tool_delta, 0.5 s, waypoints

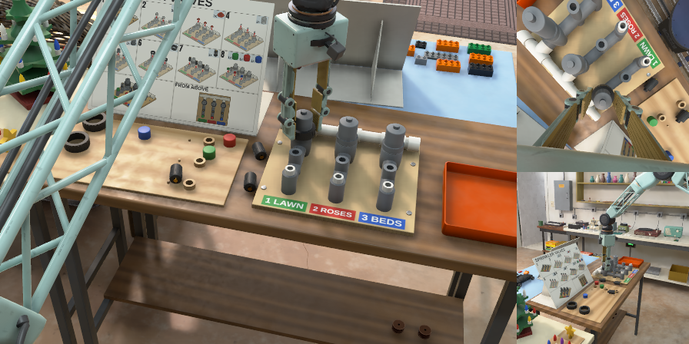R 114 773 1111, 0 100 0, -87 0 -50, 53. Base. Camera 1662, 2 63 77, 100 -3 0

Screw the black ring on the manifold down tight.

R500500500500500501510 B500500500
